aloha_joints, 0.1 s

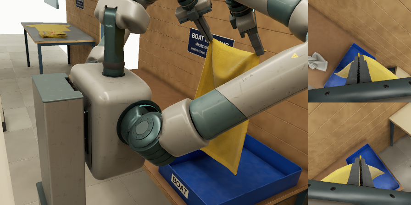R joints 136 34 -78 116 -81 101 -52, 511 -130 1438, 67 0 -75, -53 -71 -47, 4. L joints 135 34 -79 117 98 -100 129, 512 127 1430, 67 -1 -74, 52 -71 48, 3. Torso joints 744. Base. Camera -241 -736 1611, 48 79 -40, 87 -49 8
[2.362, 0.593, -1.371, 2.041, 1.713, -1.749, 2.246, 0.02, 2.372, 0.599, -1.368, 2.019, -1.412, 1.759, -0.915, 0.03, 0.744, 0.000, 0.000, 0.000]

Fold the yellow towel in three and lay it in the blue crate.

[2.362, 0.594, -1.371, 2.043, 1.712, -1.748, 2.247, 0.00, 2.371, 0.600, -1.367, 2.021, -1.414, 1.757, -0.914, 0.00, 0.744, 0.000, 0.000, 0.000]
